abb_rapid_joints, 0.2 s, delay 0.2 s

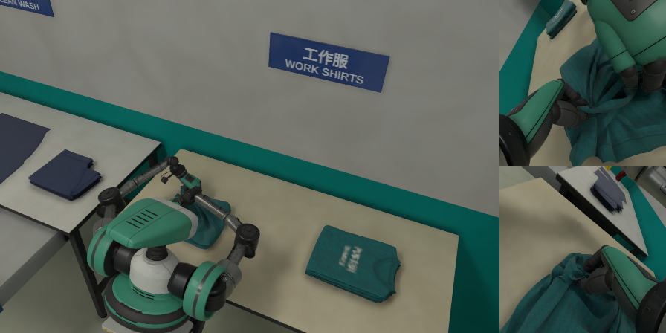R joints 99 5 -84 81 91 -58 -14, 474 201 830, 0 0 -100, 3 100 0, 2, tips 15 35 125, 22 52 126, 4 52 127, -13 47 122, -28 49 110. L joints 93 43 -71 68 110 -79 -67, 627 193 831, 3 0 -100, -4 100 0, 2, tips 15 -35 125, 22 -52 126, 2 -52 126, -13 -49 122, -28 -49 110. Torso joints 135. Base. Camera -639 -681 2336, 69 31 -65, 43 -90 2
T_ROB_R: MoveAbsJ [99.3,4.5,-84.4,81.2,91.5,-58.0,-14.3], vmax, fine, tool0;
T_ROB_R: g_MoveTo 2.4;
T_ROB_R: Set_thumb [14.6,34.9,125.3];
T_ROB_R: Set_index [21.6,52.1,126.2];
T_ROB_R: Set_middle [3.7,52.5,127.3];
T_ROB_R: Set_ring [-12.7,47.3,122.1];
T_ROB_R: Set_little [-28.0,49.1,109.6];
T_ROB_L: MoveAbsJ [93.4,42.6,-70.5,68.0,109.9,-79.0,-66.6], vmax, fine, tool0;
T_ROB_L: g_MoveTo 2.0;
T_ROB_L: Set_thumb [14.8,-35.3,125.3];
T_ROB_L: Set_index [21.8,-52.4,126.3];
T_ROB_L: Set_middle [2.1,-52.3,125.8];
T_ROB_L: Set_ring [-13.0,-48.8,122.4];
T_ROB_L: Set_little [-28.0,-49.4,109.6];
Set_torso [134.6];
Set_base [0.0,0.0,0.0];

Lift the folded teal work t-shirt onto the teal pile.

T_ROB_R: MoveAbsJ [101.0,5.1,-84.6,82.2,92.9,-58.2,-13.7], vmax, fine, tool0;
T_ROB_R: g_MoveTo 0.0;
T_ROB_R: Set_thumb [21.4,81.9,99.3];
T_ROB_R: Set_index [17.7,24.5,111.4];
T_ROB_R: Set_middle [5.2,35.4,118.3];
T_ROB_R: Set_ring [-12.6,46.8,122.0];
T_ROB_R: Set_little [-27.8,49.8,109.5];
T_ROB_L: MoveAbsJ [94.4,42.2,-70.2,67.6,109.9,-80.0,-65.9], vmax, fine, tool0;
T_ROB_L: g_MoveTo 0.0;
T_ROB_L: Set_thumb [21.5,-81.7,98.7];
T_ROB_L: Set_index [17.9,-25.1,112.2];
T_ROB_L: Set_middle [5.0,-38.4,118.7];
T_ROB_L: Set_ring [-12.6,-47.9,121.1];
T_ROB_L: Set_little [-27.1,-50.2,109.5];
Set_base [-0.1,-0.2,0.0];
